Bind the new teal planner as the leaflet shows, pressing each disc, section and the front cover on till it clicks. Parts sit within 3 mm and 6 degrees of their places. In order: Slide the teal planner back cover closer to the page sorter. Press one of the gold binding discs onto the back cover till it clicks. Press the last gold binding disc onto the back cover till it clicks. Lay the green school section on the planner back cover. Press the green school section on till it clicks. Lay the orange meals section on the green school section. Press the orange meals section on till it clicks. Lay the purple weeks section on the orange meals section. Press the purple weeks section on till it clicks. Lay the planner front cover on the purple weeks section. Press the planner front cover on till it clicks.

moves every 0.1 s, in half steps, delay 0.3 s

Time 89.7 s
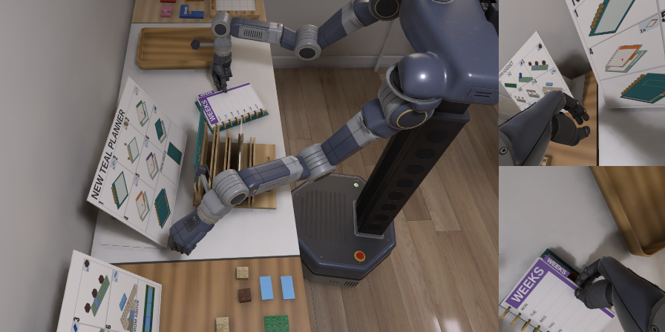C556 R488760513530569434464572559000t516542624i524557626m506556627r490543556l478542551e561714526 L468746355495600498587506550008t515464625i523442626m506442625r490460566l478461559e556723405

R507498493522500511500t500496500i500502499m500503499
R507498493522500511500t499490500i500506499m500507498r500499502l500499501
R506500494522500511500t499481500i500513499m499514498r500497503l500499503e514510499
R506500494520500510500i500512499m499511499r500499506l501498506
R503498499512500507500t500492500i500506500m499505500r500499504l500500504
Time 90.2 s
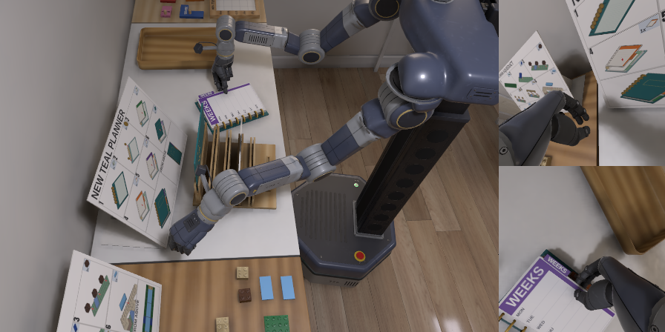C556 R489760512525580445459560569006t516539624i524562626m507560627r490542556l478542550e565718524 L468746355495600498587506550008t515464625i523442626m506442625r490460566l478461559e556723405

R502498501i500499500m500499500r500500503l500500502
R499498506i500496500r500500502l500500502
R499498509r500500502
R497498512r500500502
R497500512r500500502l500500502
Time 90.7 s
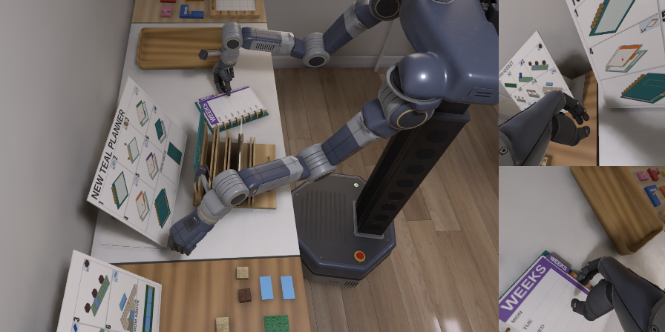C556 R489760511519588457455547576035t515523624i524573625m506571625r490540562l478540556e568720524 L468746355495600498587506550008t515464625i523442626m506442625r490460566l478461559e556723405

R498500508r500500502
hold
Rl501499501
hold
hold
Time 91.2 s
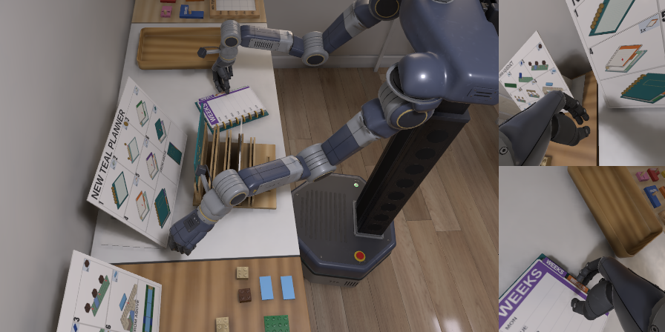C556 R488760514519588457455547576032t515523624i524570625m506571625r490540565l478540558e567719525 L468746355495600498587506550008t515464625i523442626m506442625r490460566l478461559e556723405

hold
R503498499
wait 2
R505486489499504495500t500503500i500496500m500496500
R510474476496508488500t500509500m500495500
R517478461491508488500t500504500i500495500m500495500
R527492448489504491500t500504500i500495500m500495500
R529504445490500494500t500503500i500495500m500495500
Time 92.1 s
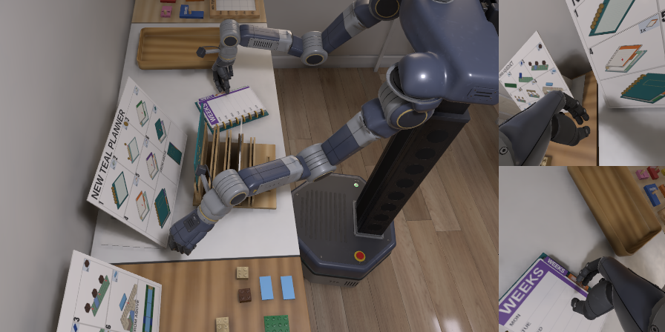C556 R488758512521587456458549576029t515525624i524568625m506569625r490540566l479539560e566719524 L468746355495600498587506550008t515464625i523442626m506442625r490460566l478461559e556723405

R528512451491500495500i500499500m500499500
R521516466t501510497i499496498m500496498r500501498l500501498
R513520480t500501500i500499500m500499500r499500500l500501500
R506522490t500506498i499496499m500495499r500500499l500500499
R504522498t501511497i499494499m500493498r500500497l500500497
